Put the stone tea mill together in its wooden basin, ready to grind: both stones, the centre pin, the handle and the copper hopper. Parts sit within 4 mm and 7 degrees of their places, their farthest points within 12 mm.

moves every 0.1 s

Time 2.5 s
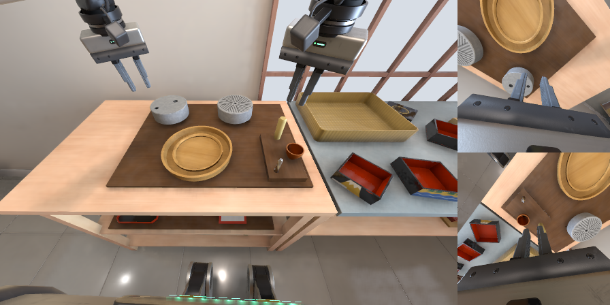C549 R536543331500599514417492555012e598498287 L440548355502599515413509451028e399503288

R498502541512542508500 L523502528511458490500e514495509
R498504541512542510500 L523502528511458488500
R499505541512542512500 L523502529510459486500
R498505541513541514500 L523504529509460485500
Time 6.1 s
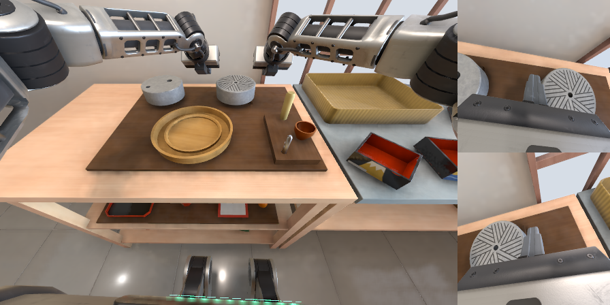C549 R532556402501566575600501497000e575515304 L480556405508566574600497492000e432512307

L500501500
R500502500 L500502500
R498509502 L501508502
R497518505500500501500 L503517504501500501500
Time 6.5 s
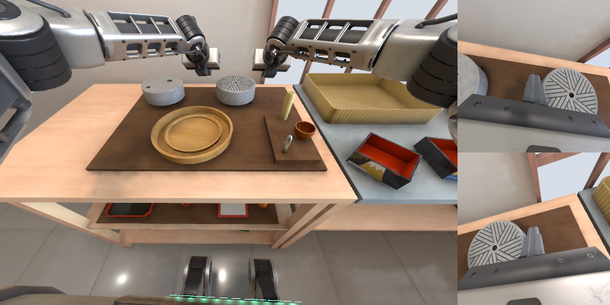C549 R532558403501566575600501497000e575516304 L480558406508566574600497492000e432513308

R495528507 L505527507
R494531508 L506531507
R494527507 L506526506501500500500
R494518504 L505518503
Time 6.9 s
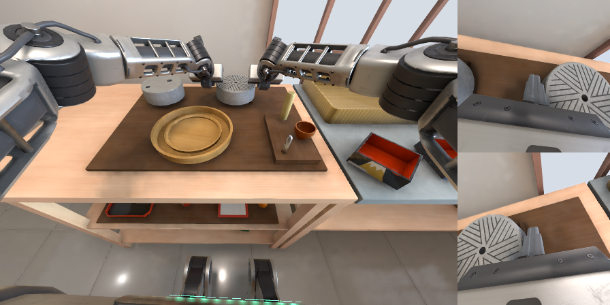C549 R530570406501566575600502497000e570522306 L482570408508565575600498492000e436519309

R491509501 L509509500
R486502499 L514503498
R480500497 L521500495
R470500496 L530500493
